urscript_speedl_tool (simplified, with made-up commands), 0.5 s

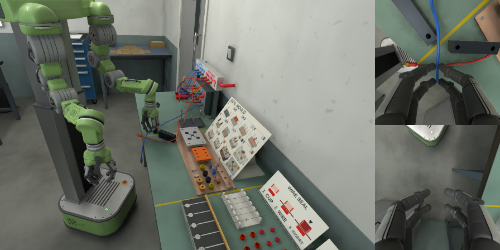R -294 633 605, 0 100 0, 94 0 35, 27, tips 18 -21 147, 18 21 146, -18 22 146, -18 -21 146. L -172 682 1042, -1 100 -3, 89 -1 -46, 4, tips 18 9 148, 18 -11 148, -18 -10 149, -18 9 149. Base. Camera 756, 3 52 85, 100 -6 0

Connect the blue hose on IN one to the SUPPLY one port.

right: speedl(in_tool([0.000, 0.000, 0.000, 0.00, 0.00, 0.00]), a=5)
right: rq_move(202)
right: set_thumb([0.000, 0.000, 0.000])
right: set_index([0.000, 0.000, 0.000])
right: set_middle([0.000, 0.000, 0.000])
right: set_ring([0.000, 0.000, 0.000])
left: speedl(in_tool([0.017, 0.004, -0.162, 0.01, -0.32, -0.07]), a=5)
left: rq_move(255)
left: set_thumb([0.000, -0.047, -0.024])
left: set_index([0.000, 0.063, -0.038])
left: set_middle([0.000, 0.051, -0.040])
left: set_ring([0.000, -0.052, -0.040])
set_base([0.000, 0.000, 0.000])
